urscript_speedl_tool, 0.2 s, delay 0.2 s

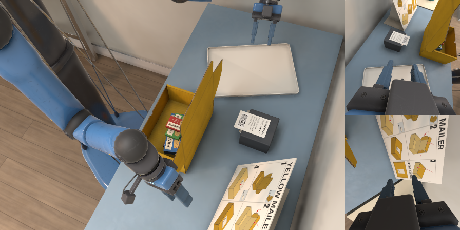R -60 826 201, 42 85 -31, 73 -52 -44, 45. L 230 879 755, -19 64 -74, -97 0 25, 46. Base. Camera 1123, -8 88 47, 100 10 0

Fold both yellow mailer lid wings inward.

speedl(in_tool([0.001, 0.001, 0.002, 0.00, 0.00, 0.00]), a=5) # right
rq_move(132) # right
speedl(in_tool([-0.001, -0.002, 0.002, 0.00, 0.00, 0.00]), a=5) # left
rq_move(131) # left
set_base([-0.089, 0.003, -0.11])
